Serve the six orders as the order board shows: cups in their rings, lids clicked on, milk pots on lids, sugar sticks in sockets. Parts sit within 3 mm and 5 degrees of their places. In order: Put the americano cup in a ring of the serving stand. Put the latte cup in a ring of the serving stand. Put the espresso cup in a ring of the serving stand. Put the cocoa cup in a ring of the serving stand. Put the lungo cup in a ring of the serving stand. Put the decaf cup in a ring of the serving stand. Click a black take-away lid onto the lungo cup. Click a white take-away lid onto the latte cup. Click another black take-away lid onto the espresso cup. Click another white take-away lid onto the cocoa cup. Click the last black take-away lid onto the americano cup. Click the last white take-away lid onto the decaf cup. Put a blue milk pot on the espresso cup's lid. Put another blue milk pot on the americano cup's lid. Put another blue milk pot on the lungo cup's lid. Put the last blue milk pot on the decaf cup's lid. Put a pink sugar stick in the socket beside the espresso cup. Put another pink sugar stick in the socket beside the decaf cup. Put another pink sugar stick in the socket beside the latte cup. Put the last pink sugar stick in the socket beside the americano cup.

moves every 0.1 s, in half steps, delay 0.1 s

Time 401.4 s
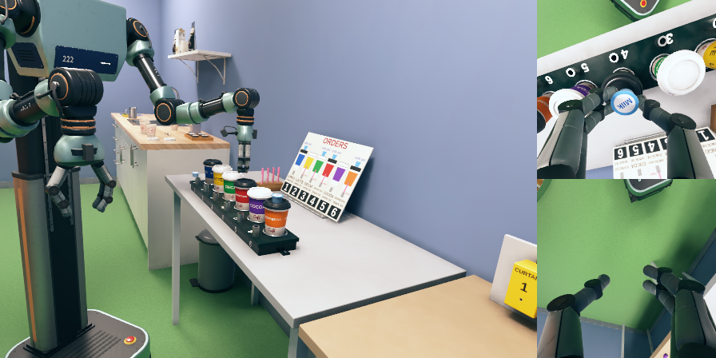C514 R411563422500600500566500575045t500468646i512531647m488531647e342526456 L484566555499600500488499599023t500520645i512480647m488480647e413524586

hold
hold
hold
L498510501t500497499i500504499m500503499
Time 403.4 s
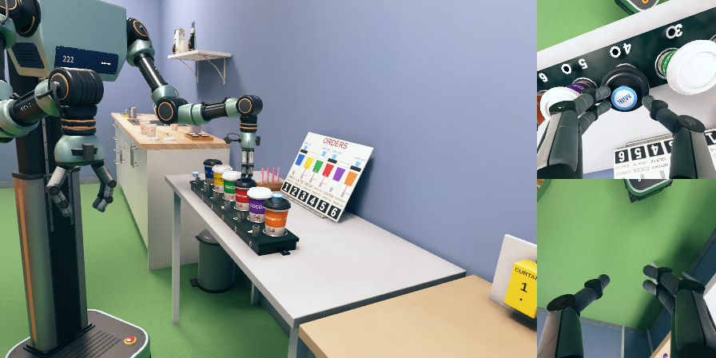C514 R411563422500600500566500575045t500468646i512531647m488531647e342526456 L487571554500600500488500599045t500531646i512470647m488470647e414524586

hold
L500484507t500501500i500499500m500498500
L507468517
L521468542
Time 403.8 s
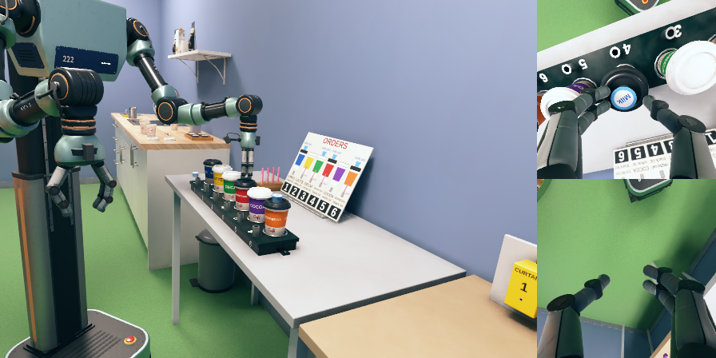C514 R411563422500600500566500575045t500468646i512531647m488531647e342526456 L486570554500600500488500599046t500532646i512469647m488469647e414524586

L533480565498500501500
L534490571
L529496560
L516498535
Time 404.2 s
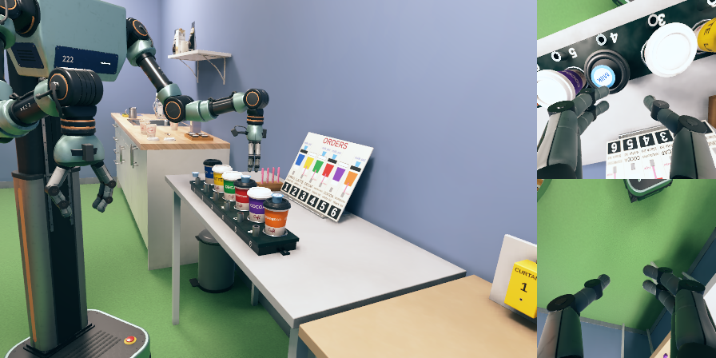C514 R411563422500600500566500575045t500468646i512531647m488531647e342526456 L492566565500600499488501599048t500533646i512468647m488468647e419522594

L505496514
hold
hold
hold
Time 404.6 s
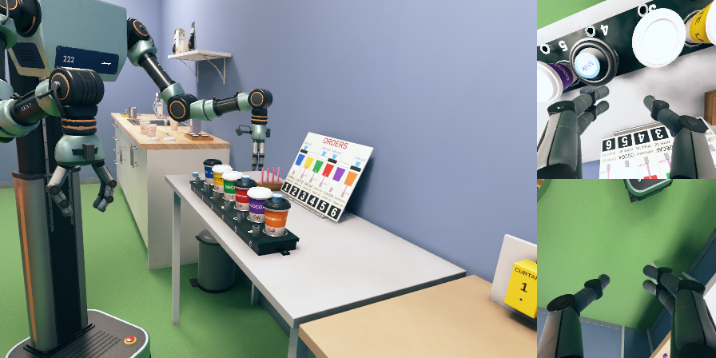C514 R411563422500600500566500575045t500468646i512531647m488531647e342526456 L495566569500600499488501599048t500533646i512468647m488468647e421521597

hold
B497502504
B490508516
B478517533
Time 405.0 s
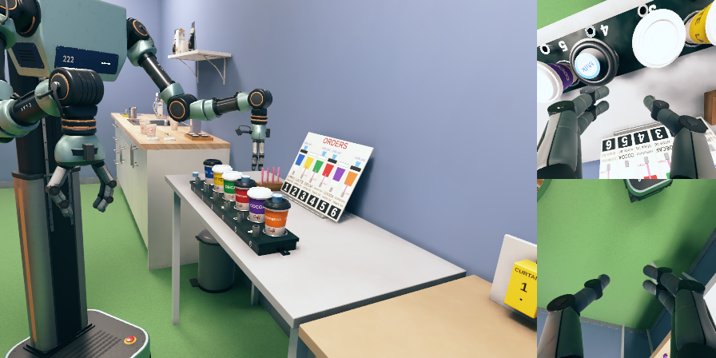C514 R412563423500600500565500576045t500468646i512531647m488531647e343526457 L494566570499600500487500599048t500533646i512468647m488468647e420521598

B467525549
B458530561
B454533567
B452534571
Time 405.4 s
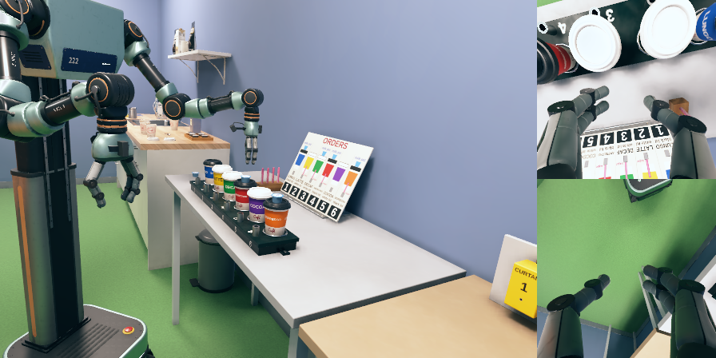C514 R420563446500600500555500583045t500468646i512531647m488531647e347526472 L484566603499600500475500597048t500533646i512468647m488468647e407521622

B457531565
B462527558
B471521544
B483512526
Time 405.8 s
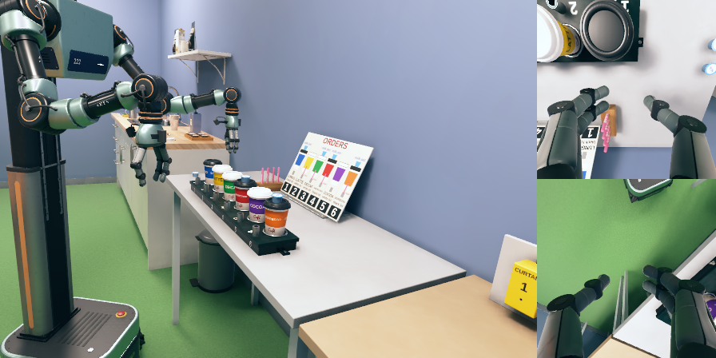C514 R427562486500600499539500592045t500468646i512531647m488531647e351526496 L460566652500600499457501590048t500533646i512468647m488468647e382521654

hold
hold
hold
hold
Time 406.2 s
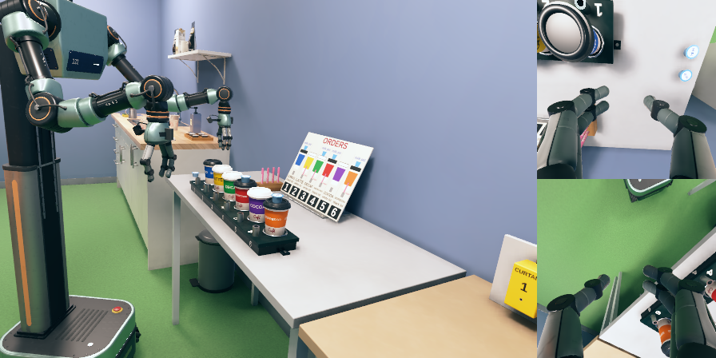C514 R428562494500600500535500594045t500468646i512531647m488531647e352526501 L453566662500600499453501588048t500533646i512468647m488468647e375521660

hold
hold
hold
hold
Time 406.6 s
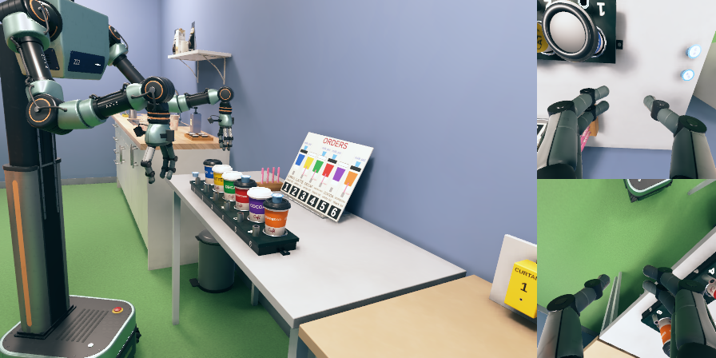C514 R428562494500600500535500594045t500468646i512531647m488531647e352526501 L454566661500600499453501588048t500533646i512468647m488468647e375521660

hold
hold
L483488523
L465480553
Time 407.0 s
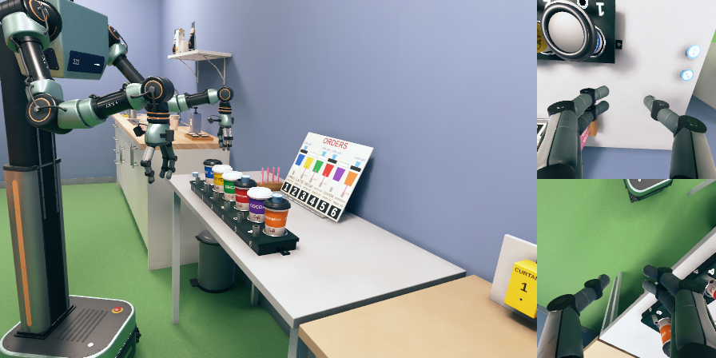C514 R428563494500600500535500594045t500468646i512531647m488531647e352526501 L454566661500600499453500588048t500533646i512468647m488468647e375521660

L449482580502500499500
L443490594
L440500601
L442510599
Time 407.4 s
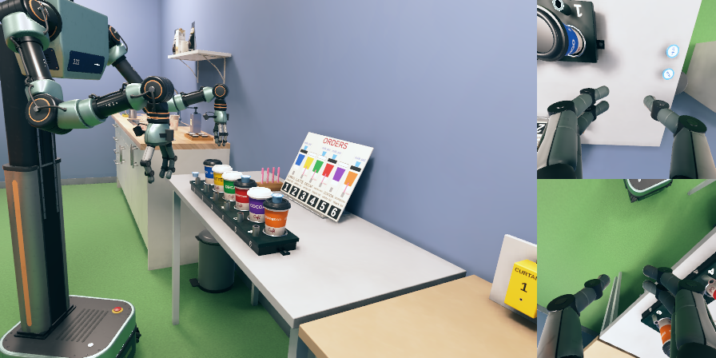C514 R428562494500600500535500594045t500468646i512531647m488531647e351526501 L445563675500600500453500588048t500533646i512468647m488468647e368523673

L446532591
L451554580
L461578562
L469594548
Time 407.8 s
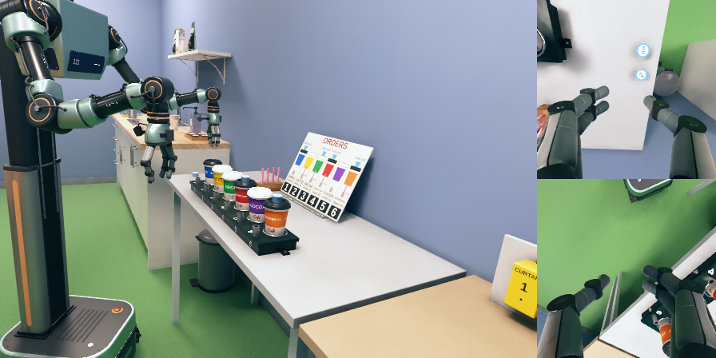C514 R428562494500600500535500594045t500468646i512531647m488531647e352526501 L435569694500600500453500588048t500533646i512468647m488468647e356522689

L481604530
L486606518
L492592508
L494574502
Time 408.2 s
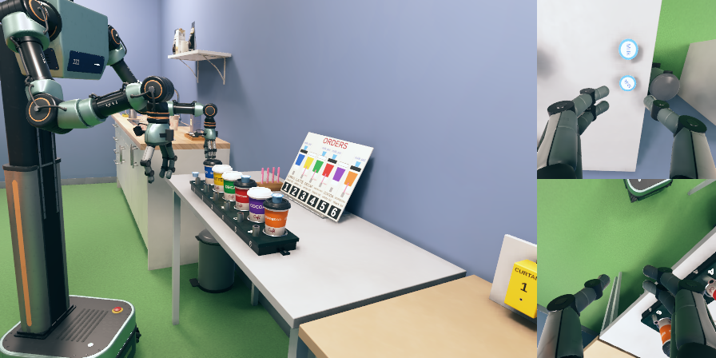C514 R428562494500600500535500594045t500468646i512531647m488531647e352526501 L430590701499600500453500588048t500533646i512468647m488468647e352524689

L498542499
L498514499
hold
hold
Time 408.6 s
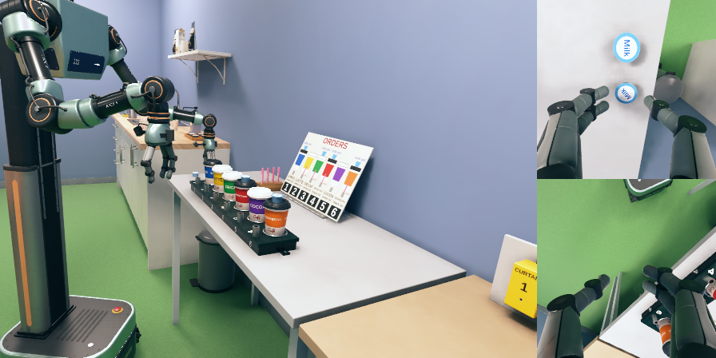C514 R428563494500600500535500594045t500468646i512531647m488531647e352526501 L430601702500600500453500588048t500533646i512468647m488468647e354525686

hold
L500514500
L501532502499500498500
L500538500
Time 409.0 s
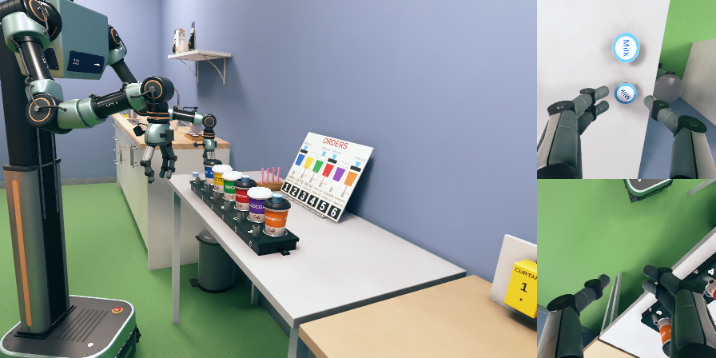C514 R428562494500600500535500594045t500468646i512531647m488531647e352526501 L430602702500600500453500588048t500533646i512468647m488468647e354525686

L500530500
L498514499
hold
L496498499
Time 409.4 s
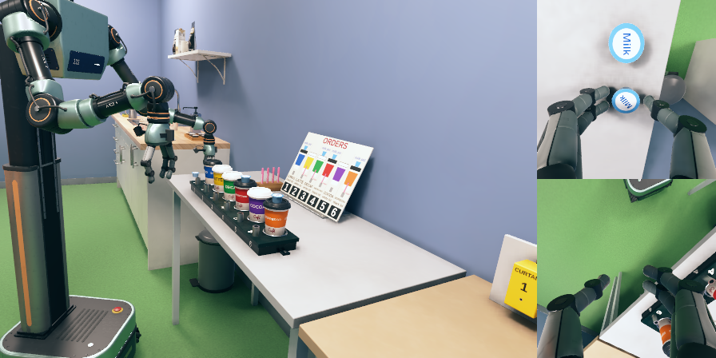C514 R428563494500600500535500594045t500468646i512531647m488531647e352526501 L430608702500600500453500589048t500533646i512468647m488468647e356525683

L498498501t500496500i500505500m500505500
Lt500488500i500513500m500513500
Lt500488500i500513500
Lt500488500i500513500m500513500
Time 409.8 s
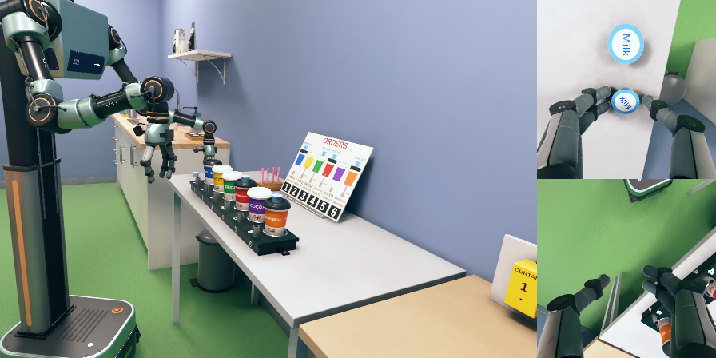C514 R428562494500600500535500594045t500468646i512531647m488531647e352526501 L430608702501600500453500588040t500529646i512472647m488472647e356525683

Lt500497499i500503499m500503499
Lt500496498i500504498m500503498
Lt500496498
Lt500493498i500506498m500504499
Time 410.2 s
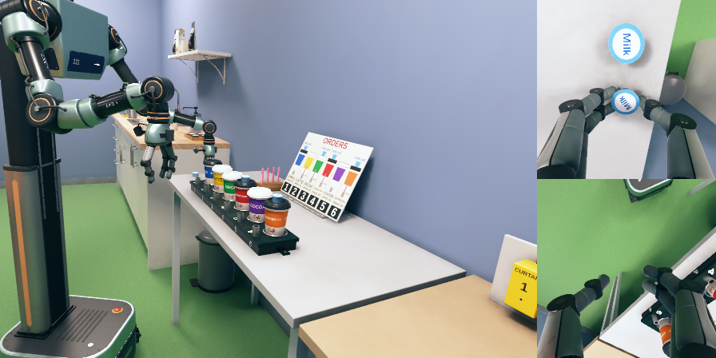C514 R428563494500600500535500594045t500468646i512531647m488531647e352526501 L430608702500600500453500588024t500522645i512480647m488481647e356525683

Lt500494499
Li500506499
hold
L498496499
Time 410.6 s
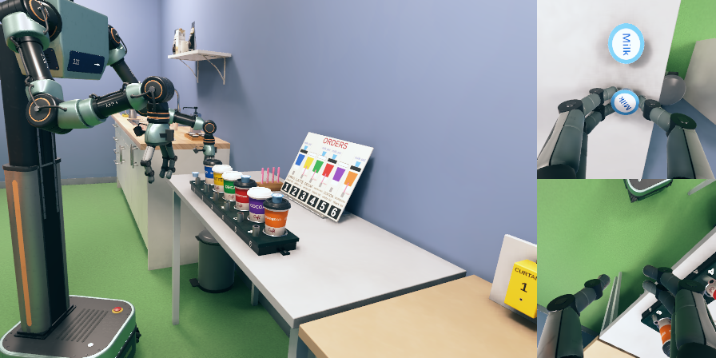C514 R428562494500600500535500594045t500468646i512531647m488531647e352526501 L430608702500600500453500588023t500520645i512480647m488481646e356525683

L498484499
L498468501
L499440498
L500416494
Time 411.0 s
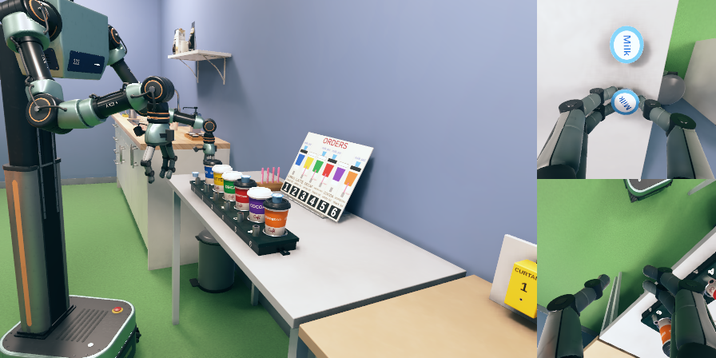C514 R428563494500600500535500594045t500468646i512531647m488531647e352526501 L430607702500600500453500588023t500520646i512480647m488481646e355525684

L502398483
L503388472
L507390457
L511398441
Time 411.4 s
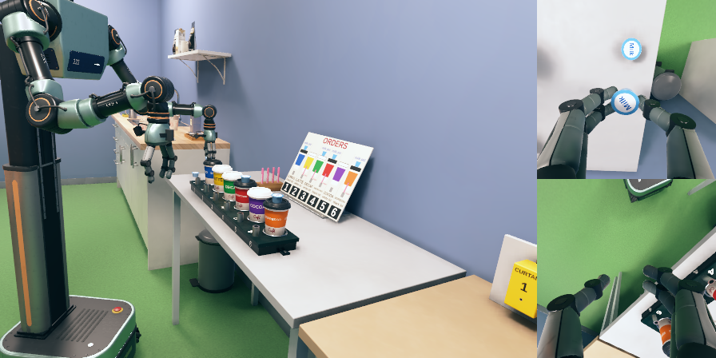C514 R428562494500600500535500594045t500468646i512531647m488531647e352526501 L431589700501600500453500588023t500520646i512480647m488481646e351524689

L516418421
L520434405
L523458394
L525474386
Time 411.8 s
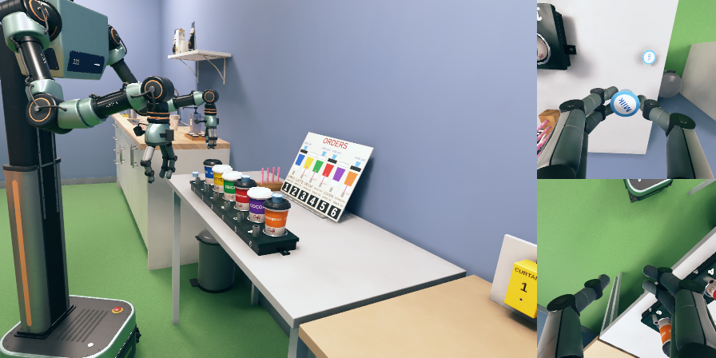C514 R428562494500600500535500594045t500468646i512531647m488531647e352526501 L434569684501600500453500588022t500520645i512481647m488482646e355526684

L525490386
L524496384
L523500384
L523500386
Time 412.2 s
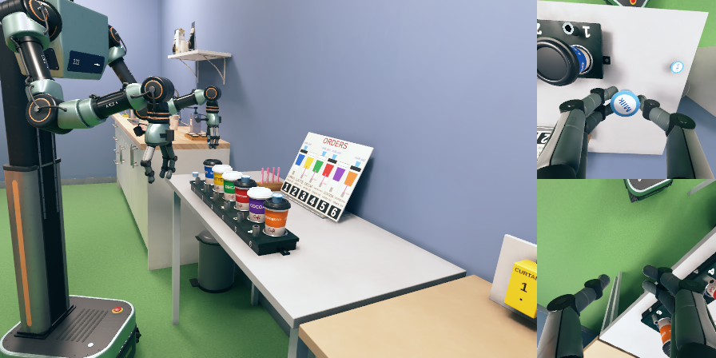C514 R428563494500600500535500594045t500468646i512531647m488531647e352526501 L440566660500600500453500588022t500520645i512481647m488482646e363529663

L523504392
L521506401
L515510425
L508512454
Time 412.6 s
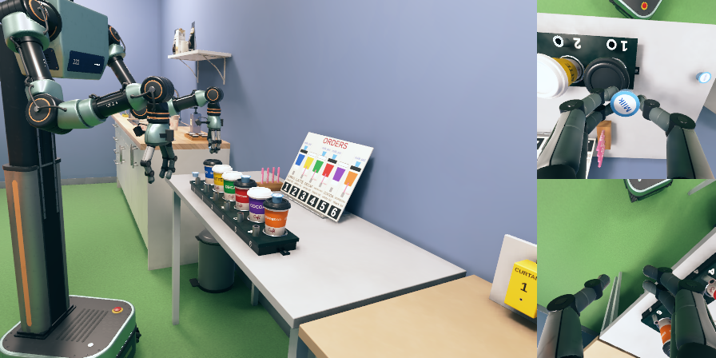C514 R428563494500600500535500594045t500468646i512531647m488531647e352526501 L445567637500600500453500588022t500520645i512481647m488482646e367527643

L503508479
hold
hold
hold
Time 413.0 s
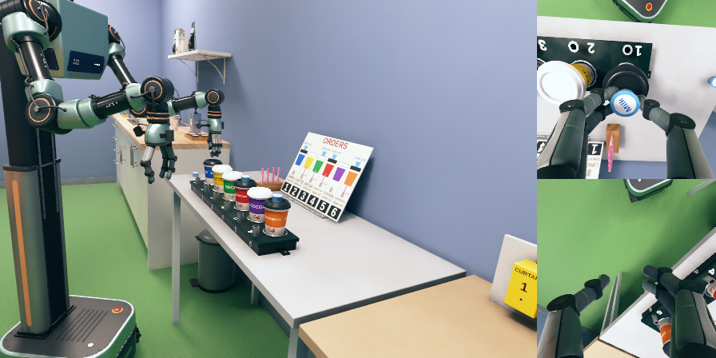C514 R428563494500600500535500594045t500468646i512531647m488531647e352526501 L446569631500600500453500588022t500520645i512481647m488482646e368526638

hold
hold
hold
L497498503
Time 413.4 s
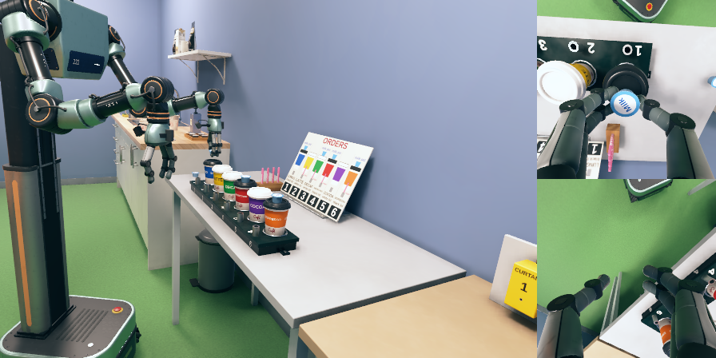C514 R428563494500600500535500594045t500468646i512531647m488531647e352526501 L446569631500600500453500588022t500520645i512481647m488482646e368526638

hold
hold
hold
L496508501
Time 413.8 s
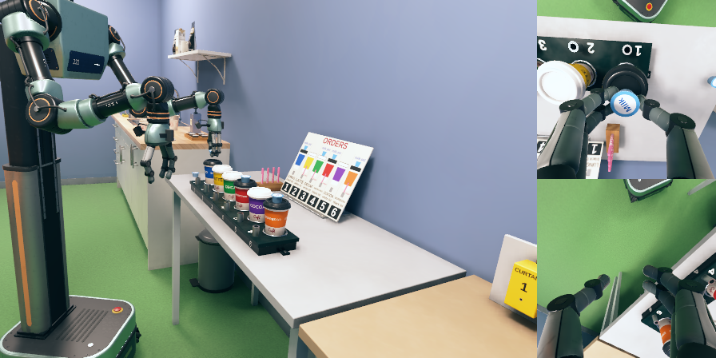C514 R428563494500600500535500594045t500468646i512531647m488531647e352526501 L446569631500600500453500588022t500520645i512481647m488482646e368526638

L496516501t500496499m500501500
L496516501t500499500i500502500
L496512501t500501500i500499500m500499500
L496510501t500502500i500498500m500498500
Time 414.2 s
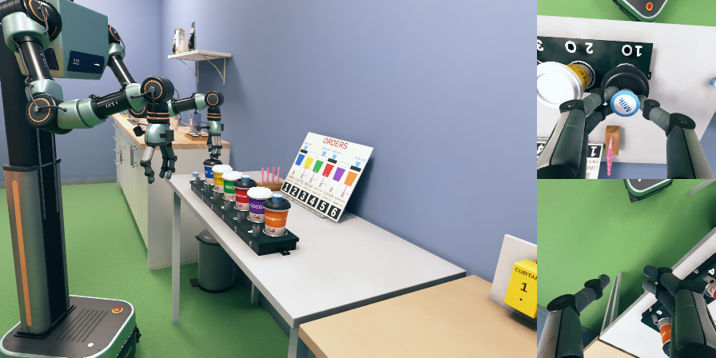C514 R428563494500600500535500594045t500468646i512531647m488531647e352526501 L446571631500600500453500588022t500520646i512481647m488482647e367526638

L496510501t500503500i500496500m500496500
Lt500503500
Li500497500
hold
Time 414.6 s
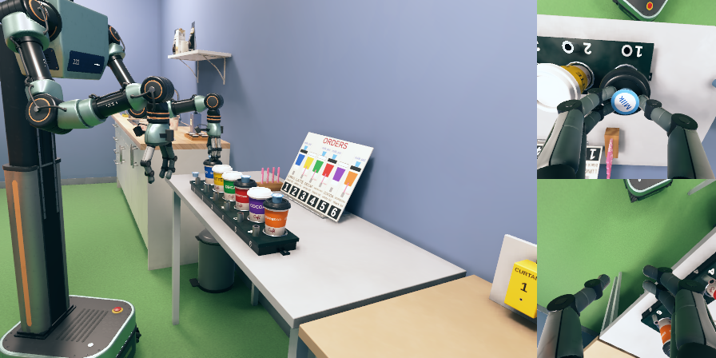C514 R428563494500600500535500594045t500468646i512531647m488531647e352526501 L446573631500600500453500588028t500523646i512477647m488478647e367527638

hold
L501498502
L501498504t500503500i500496500m500497500
L501496504i500497500
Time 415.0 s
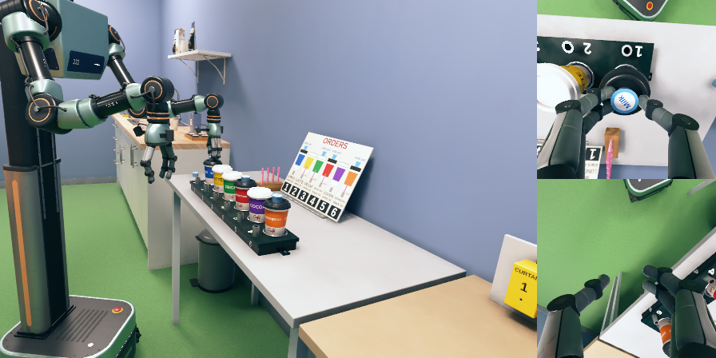C514 R428563494500600500535500594045t500468646i512531647m488531647e352526501 L446573631500600500453500588030t500524646i512476647m488478647e367527638

L499494502m500496500
L498492501t500503500i500497499m500496500
L498490501t500503500
L498490501t500505500i500496500m500495500
